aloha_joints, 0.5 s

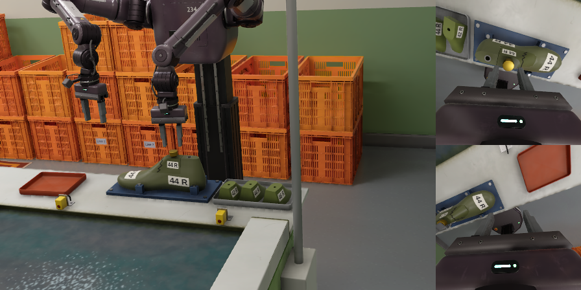R joints 117 44 -127 108 -68 13 -15, 468 -220 245, 0 1 -100, -25 -97 -1, 64. L joints 114 8 -137 97 -44 18 -172, 472 60 173, 0 0 -100, 19 -98 0, 40. Torso joints 812. Base. Camera 2093 846 825, -87 -34 -35, -33 94 -7
[1.987, 0.142, -2.393, 1.701, -0.775, 0.318, -3.005, 0.37, 2.046, 0.763, -2.209, 1.883, -1.180, 0.229, -0.257, 0.58, 0.812, 0.000, 0.000, 0.000]

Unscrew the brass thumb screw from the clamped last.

[1.952, 0.098, -2.455, 1.671, -0.704, 0.296, -3.003, 0.33, 2.045, 0.763, -2.210, 1.883, -1.179, 0.227, -0.257, 0.58, 0.813, 0.000, 0.000, 0.000]
